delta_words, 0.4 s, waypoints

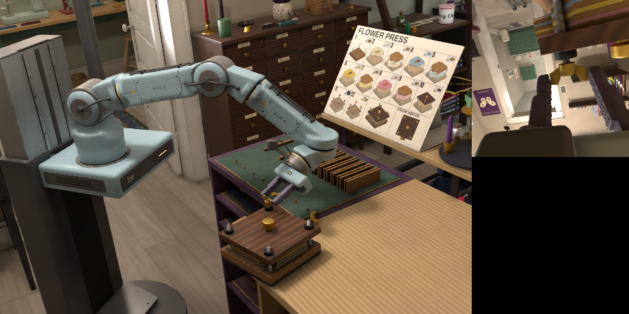R 11 683 1224, -77 43 -47, 52 1 -85, 38. Base. Camera 788, -4 42 90, 100 10 0

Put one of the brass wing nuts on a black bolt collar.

R down 1 tipright 1 open 13 B500500500
